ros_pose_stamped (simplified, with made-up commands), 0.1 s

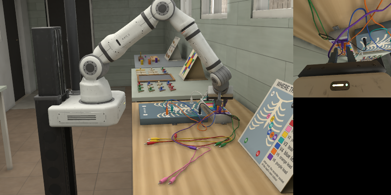R 641 89 906, 10 68 -73, -99 14 -1, 27. Base. Camera 410 -1461 1312, -8 97 -23, 100 7 -3
pose: {position: {x: 0.6407, y: 0.0889, z: 0.9055}, orientation: {x: -0.612, y: 0.700, z: 0.238, w: 0.281}}
gripper: {position: 0.0272}
base: {forward: 0.0000, left: 0.0000, turn_left: 0.000}

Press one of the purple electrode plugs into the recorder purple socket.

pose: {position: {x: 0.6441, y: 0.0597, z: 0.9382}, orientation: {x: -0.648, y: 0.698, z: 0.204, w: 0.226}}
gripper: {position: 0.0273}
